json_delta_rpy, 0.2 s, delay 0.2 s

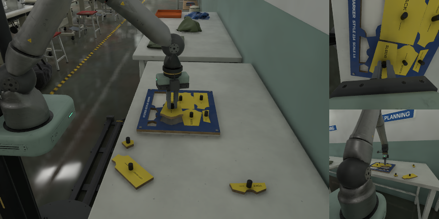R 552 85 67, 0 -1 -100, 97 26 0, 12. Base. Camera 585 -787 541, -6 87 -49, 100 7 0

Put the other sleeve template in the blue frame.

{"arm": {"position": {"x": 0.0, "y": -0.1, "z": -5.0}, "grip": 0.00}}
